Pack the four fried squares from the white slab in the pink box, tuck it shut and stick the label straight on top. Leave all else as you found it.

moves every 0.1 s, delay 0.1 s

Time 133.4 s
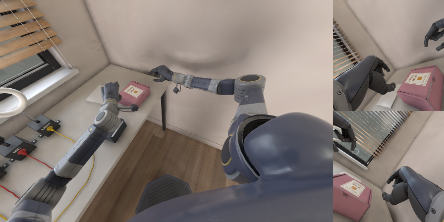C553 R475612402425557532447418523018t515524624i515570626m507544574r490540566l478539559e573572330 L433605363484569570516572432023t515480625i515427625m506456574r490460566l478461560e398612249

hold
hold
hold
hold
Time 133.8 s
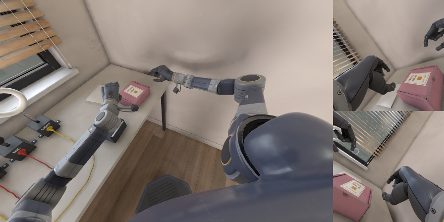C553 R475612402425557532447418523018t515524624i515570626m507544574r490540566l478539559e574572330 L433606363484570570516572432023t515480625i515427625m506456574r490460566l478461560e399612249

hold
hold
hold
hold
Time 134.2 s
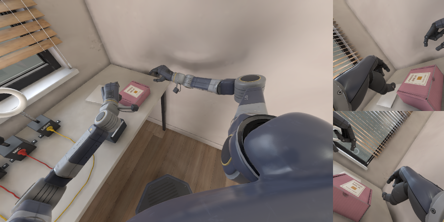C553 R475612402425557532447418523018t515524624i515570626m507544574r490540566l478539559e574572330 L433606363484570570516572432023t515480625i515427625m506456574r490460566l478461560e399611249

done
